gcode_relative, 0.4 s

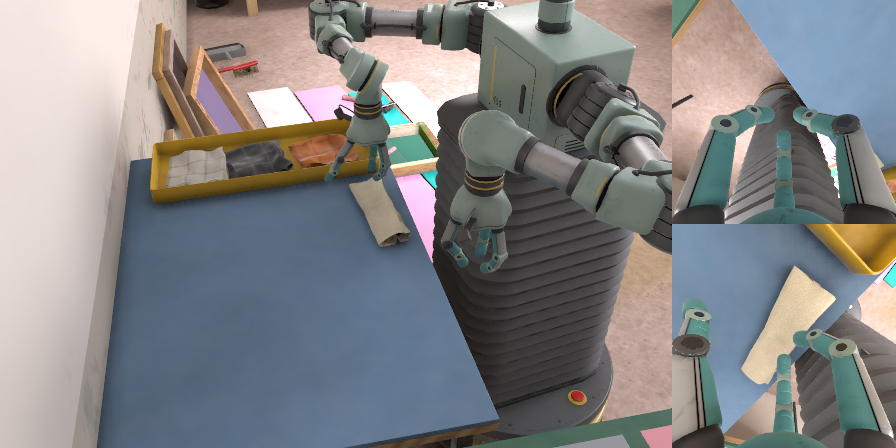R 373 -113 94, 0 -1 -100, -100 6 0, 75, tips 0 -94 142, 18 10 146, -18 11 147. L 342 335 190, 0 0 -100, 97 -24 0, 27, tips 0 21 146, 18 -11 147, -19 -11 147. Base. Camera 792 1096 961, -21 -76 -62, -95 31 -5

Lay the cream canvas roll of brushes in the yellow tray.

T1 G91 G1 X-29.3 Y29.3 Z-21.3
T2 G91 G1 X0.0 Y0.4 Z-0.1 A0.0 B0.0 C0.0 S26.9
